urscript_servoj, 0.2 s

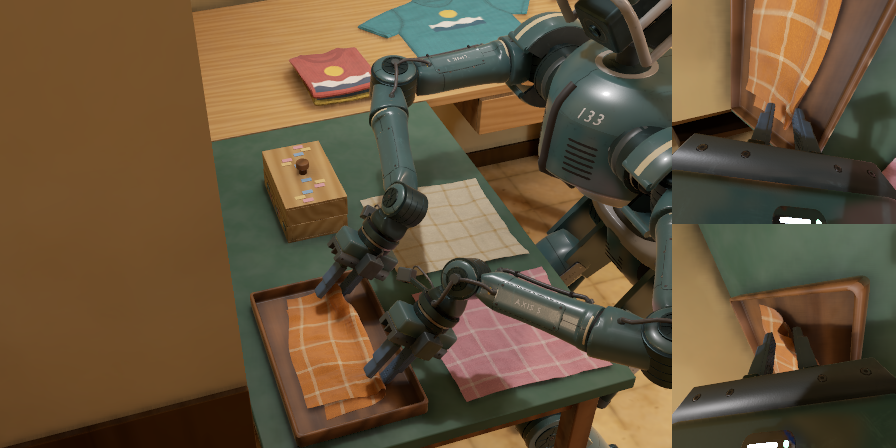R joints 90 4 -102 82 -129 73 -2, 575 56 38, 65 1 -76, -76 -1 -65, 26. L joints 79 59 -88 113 46 -64 -26, 549 252 39, 65 0 -76, -76 0 -65, 26. Torso joints 262. Base. Camera 835 1088 1062, -20 -75 -63, -96 28 -3
servoj([1.5772, 0.0630, -1.7716, 1.4324, -2.2572, 1.2813, -0.0331]) # right
rq_move(195) # right
servoj([1.3857, 1.0260, -1.5391, 1.9719, 0.8114, -1.1196, -0.4490]) # left
rq_move(195) # left
set_torso([0.262])
set_base([0.000, 0.000, 0.0000])

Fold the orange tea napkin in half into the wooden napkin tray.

servoj([1.5785, 0.0643, -1.7711, 1.4355, -2.2565, 1.2828, -0.0322]) # right
rq_move(194) # right
servoj([1.3863, 1.0267, -1.5386, 1.9744, 0.8116, -1.1215, -0.4481]) # left
set_base([0.000, 0.000, -0.0001])
